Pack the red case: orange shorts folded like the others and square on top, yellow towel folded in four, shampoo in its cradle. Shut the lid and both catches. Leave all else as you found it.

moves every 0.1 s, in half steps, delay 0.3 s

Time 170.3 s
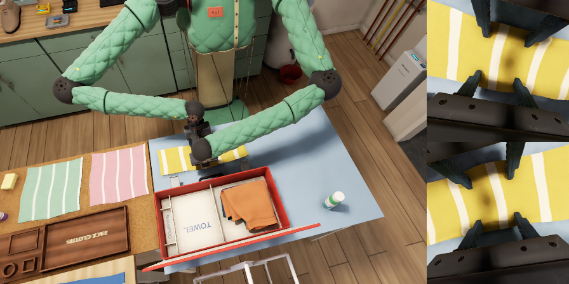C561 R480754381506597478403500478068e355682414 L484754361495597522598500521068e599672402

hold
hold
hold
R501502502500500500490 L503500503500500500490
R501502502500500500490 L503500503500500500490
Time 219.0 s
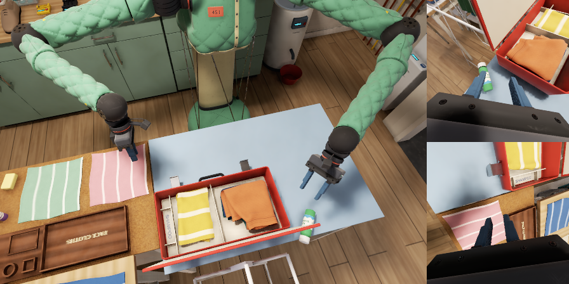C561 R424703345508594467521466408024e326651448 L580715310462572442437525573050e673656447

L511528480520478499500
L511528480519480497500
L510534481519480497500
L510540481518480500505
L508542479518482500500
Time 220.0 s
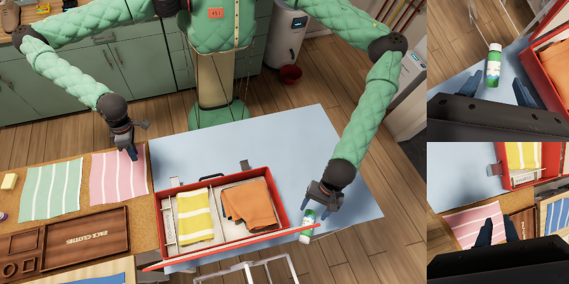C561 R424703345508594467521466408024e326652448 L586734297483591463412503548066e655656428

L506512498
L503502500500498500503
L501496502
hold
hold
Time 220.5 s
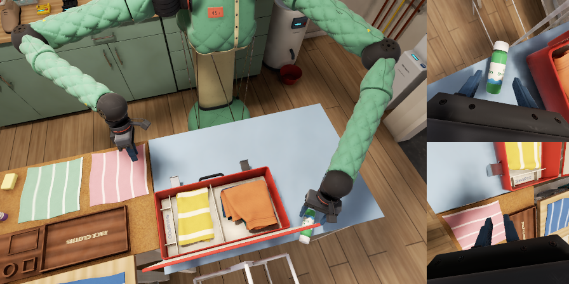C561 R424703345508594467521466408024e325651448 L587742294486594469409500541066e649659423

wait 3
L503496503
hold
L503496503
hold
hold
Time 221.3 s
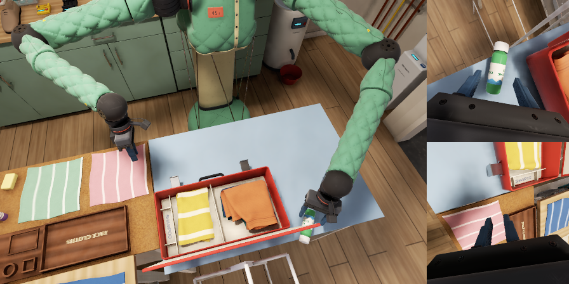C561 R424703345508594467521466408024e325651448 L587741294486594468409500540069e649659423

L500510497500500500497
L498522494500500500495
L495532491
L496534490500500500495
L495534491
L496526493500500500496
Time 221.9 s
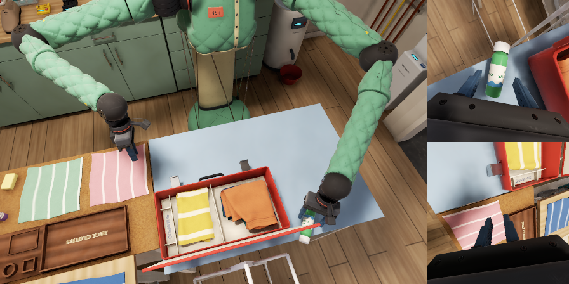C561 R424702345508594467521466408024e325651448 L587745293486594469409500541064e647660422

L499518496
L500514497
L500508500
L498504501
hold
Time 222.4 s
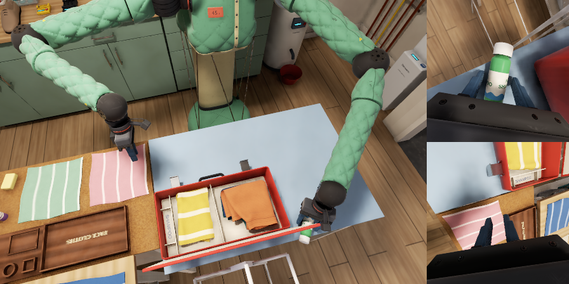C561 R424703345508594467521466408024e325651448 L586753290486594469409500541059e643666420

L501498502497500500497
Le482504489
L501496502500500500500
L500494503500500500494
hold
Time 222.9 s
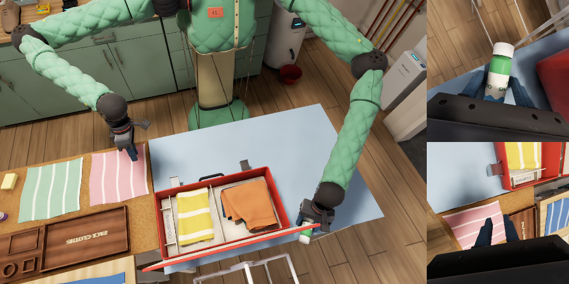C561 R424703345508594467521466408024e325651448 L585755290486594468409500541058e642667420

hold
hold
L501496502500500500493
hold
hold
hold
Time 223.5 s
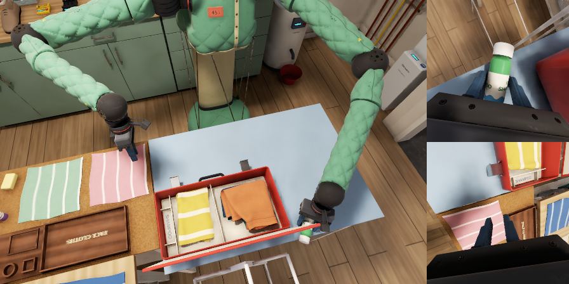C561 R424703345508594467521466408024e325651448 L585754290486594468409500541050e642666420

L501496504500500500491
hold
hold
L501496502
L501496502500500500490
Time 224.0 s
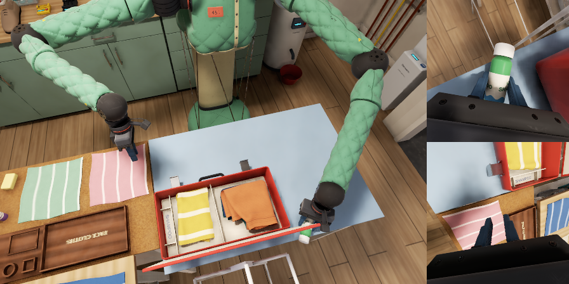C561 R424703345508594467521466408024e325651448 L585754290486594469409500541038e642666420

L501496502500500500490
L501496504500500500490
hold
hold
L501496502
hold
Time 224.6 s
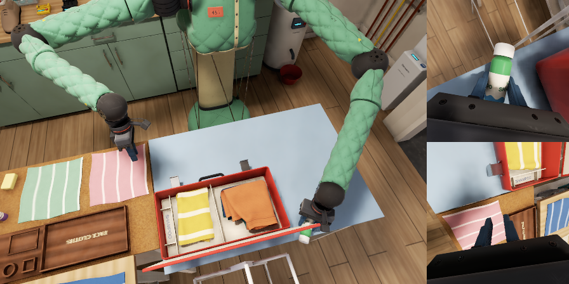C561 R424703345508594467521466408024e325651448 L585754290486594469409500541038e642666420

L501494504
L504490507
L505486509
L505482514
L504482517
L506482519
